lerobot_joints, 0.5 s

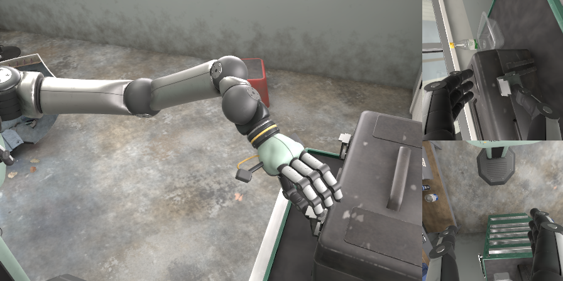R joints 165 21 -107 108 -84 70 80, 328 -76 291, 0 0 -100, 0 100 0, 126, tips 0 -75 145, 23 74 147, 0 74 147, -23 74 147. L joints 79 25 -35 58 -62 -23 57, 857 163 169, 75 -45 -50, -36 35 -86, 70, tips 0 45 145, 23 -43 147, 0 -43 147, -23 -43 147. Torso joints 656. Camera 886 -329 748, -31 68 -66, 93 37 -6
{"right_j1.pos": 165.2, "right_j2.pos": 21.0, "right_j3.pos": -106.5, "right_j4.pos": 108.3, "right_j5.pos": -83.8, "right_j6.pos": 69.7, "right_j7.pos": 80.1, "right_grip.pos": 100, "right_thumb_x.pos": 0.0, "right_thumb_y.pos": -75.3, "right_thumb_z.pos": 145.1, "right_index_x.pos": 23.0, "right_index_y.pos": 73.6, "right_index_z.pos": 146.7, "right_middle_x.pos": 0.0, "right_middle_y.pos": 73.6, "right_middle_z.pos": 146.7, "right_ring_x.pos": -23.0, "right_ring_y.pos": 73.6, "right_ring_z.pos": 146.7, "left_j1.pos": 78.9, "left_j2.pos": 25.2, "left_j3.pos": -35.1, "left_j4.pos": 58.2, "left_j5.pos": -62.2, "left_j6.pos": -23.1, "left_j7.pos": 56.9, "left_grip.pos": 55, "left_thumb_x.pos": 0.0, "left_thumb_y.pos": 44.8, "left_thumb_z.pos": 145.2, "left_index_x.pos": 23.0, "left_index_y.pos": -42.8, "left_index_z.pos": 146.8, "left_middle_x.pos": 0.0, "left_middle_y.pos": -42.8, "left_middle_z.pos": 146.8, "left_ring_x.pos": -23.0, "left_ring_y.pos": -42.8, "left_ring_z.pos": 146.8, "t1.pos": 655.9}

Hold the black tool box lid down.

{"right_j1.pos": 165.2, "right_j2.pos": 21.1, "right_j3.pos": -106.5, "right_j4.pos": 108.4, "right_j5.pos": -83.8, "right_j6.pos": 69.7, "right_j7.pos": 80.2, "right_grip.pos": 100, "right_thumb_x.pos": 0.0, "right_thumb_y.pos": -75.3, "right_thumb_z.pos": 145.1, "right_index_x.pos": 23.0, "right_index_y.pos": 73.6, "right_index_z.pos": 146.8, "right_middle_x.pos": 0.0, "right_middle_y.pos": 73.6, "right_middle_z.pos": 146.8, "right_ring_x.pos": -23.0, "right_ring_y.pos": 73.6, "right_ring_z.pos": 146.8, "left_j1.pos": 87.2, "left_j2.pos": 18.0, "left_j3.pos": -35.1, "left_j4.pos": 43.0, "left_j5.pos": -66.9, "left_j6.pos": -32.2, "left_j7.pos": 71.0, "left_grip.pos": 53, "left_thumb_x.pos": 0.0, "left_thumb_y.pos": 42.8, "left_thumb_z.pos": 145.2, "left_index_x.pos": 23.0, "left_index_y.pos": -40.8, "left_index_z.pos": 146.8, "left_middle_x.pos": 0.0, "left_middle_y.pos": -40.8, "left_middle_z.pos": 146.8, "left_ring_x.pos": -23.0, "left_ring_y.pos": -40.8, "left_ring_z.pos": 146.8, "t1.pos": 655.9}
